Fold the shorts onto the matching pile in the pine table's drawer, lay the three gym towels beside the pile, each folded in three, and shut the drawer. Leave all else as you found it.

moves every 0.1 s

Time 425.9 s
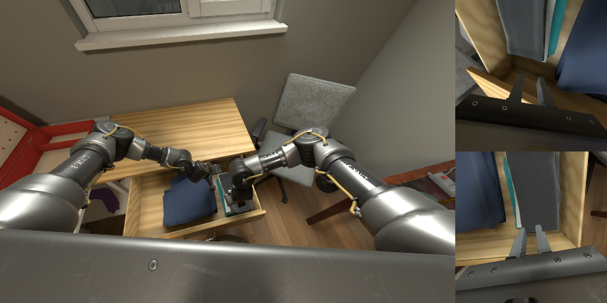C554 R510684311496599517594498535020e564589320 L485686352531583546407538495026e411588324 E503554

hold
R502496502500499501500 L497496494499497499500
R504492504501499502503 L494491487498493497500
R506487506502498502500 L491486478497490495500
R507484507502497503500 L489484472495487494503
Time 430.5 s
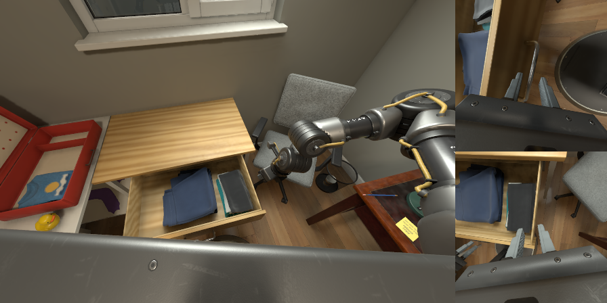C554 R537646325479595525584505554029e609558319 L466703264521577560520556420035e393630215 E503554

L504514510
L505515511
L505515510
L503512508
L502509506
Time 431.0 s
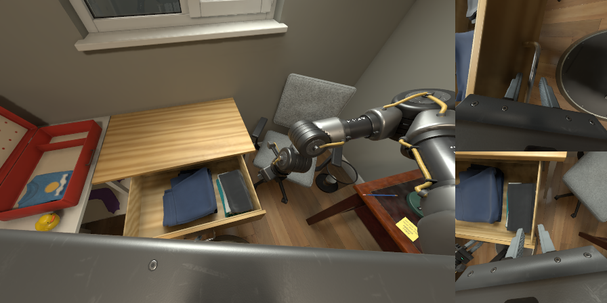C554 R537646325479595525584505554029e608558318 L468710270521577560520557420035e397633219 E503554

R500500500 L501505503
L501502501
hold
L500499500500500500465
hold
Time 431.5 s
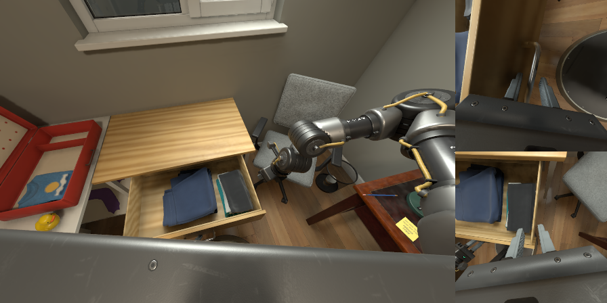C554 R537646325479595525584505554029e609558318 L468712271521577560520557420030e397633219 E503554

L500500500
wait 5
L500501500
L500501501
L500501503
L499501506501500501500
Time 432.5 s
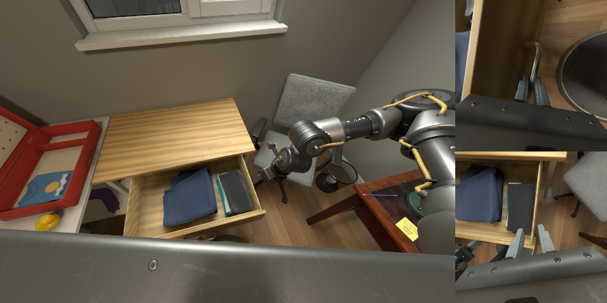C554 R537646325479595525584505554029e609558319 L468712271521577560520557420012e397633220 E503554

L498501510
L497501513
L497501515502501501500e497502512
L496500517
L496500519502501501500
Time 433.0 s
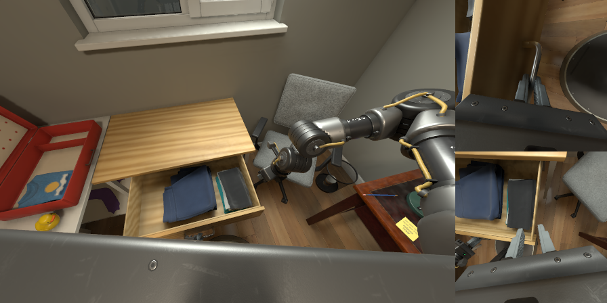C554 R537646325479595525584505554029e609558319 L467711276520576561520558421012e397634223 E503554

L495500521503500501500
L495500522503501501500
L495500524503501501500
L494500527504501501500
L494500527504501501500
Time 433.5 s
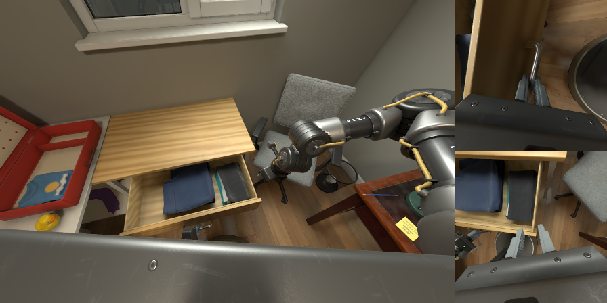C554 R537646325479595525584504554029e609558319 L464711287519574564519561423012e395634229 E503554

L493500529504501501500
L493500530504500501500
L493500532504500501500
L493500532504501501500
L493500533504501501500
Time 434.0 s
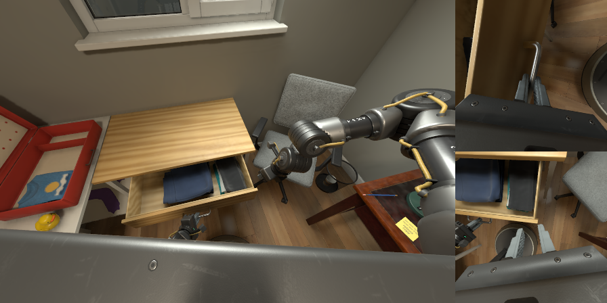C554 R537646325479595525584504554029e609558319 L461711301518570569518566427012e394634236 E503554

L492500533504500502500e499500520
L492500534504500502500
L492500534504501501500
L492500534504501501500
L493500533504501501500
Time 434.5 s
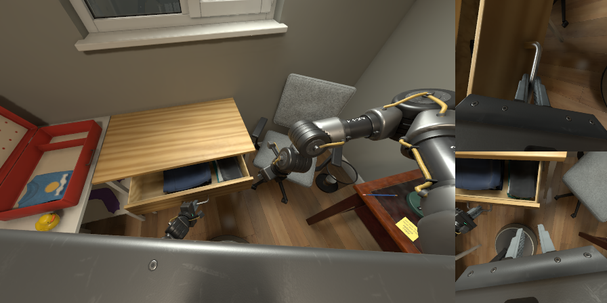C554 R537646325479595525584504554029e609558319 L457711318518566573517571431012e394634245 E503554

L493500532504500502500
L493500532504500502500
L493500531504500501500
L493499531504501501500
L493499530504501501500
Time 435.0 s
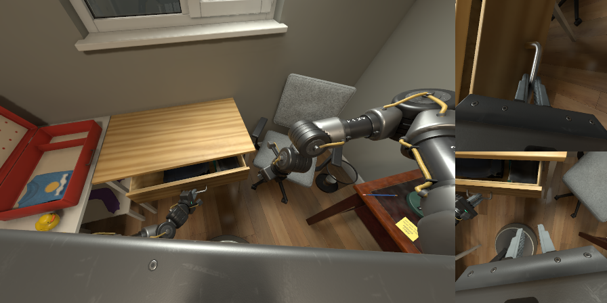C554 R537646325479595525584504554029e609558319 L453711334516562577516575436012e395634253 E503554

L494499529504500501500
L494499527504500501500
L494499526503500501500
L495499525503500501500
L495499523503500501500
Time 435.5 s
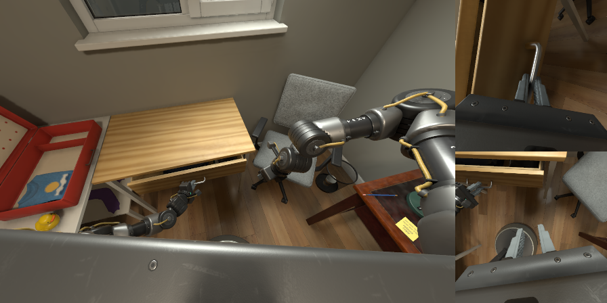C554 R537646325479595525584504554029e609558319 L450711347516558580515579440012e398634260 E503554

L496500521503500501500
L496500519503500501500
L497500517e504498512
L497499515502500501500
L497500513502500501500
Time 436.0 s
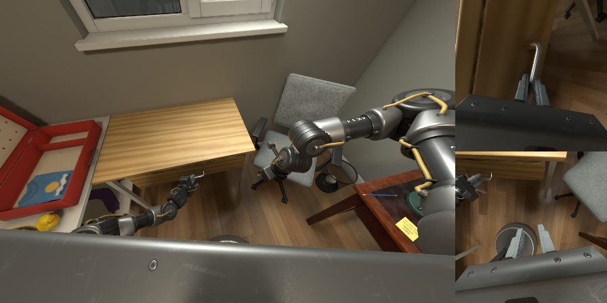C554 R537646325479595525584504554029e609558319 L447711356515555582515581443012e400634266 E503554

L498500512502501501500
L499500509
L499500507
L500500504501500501500
L500500503
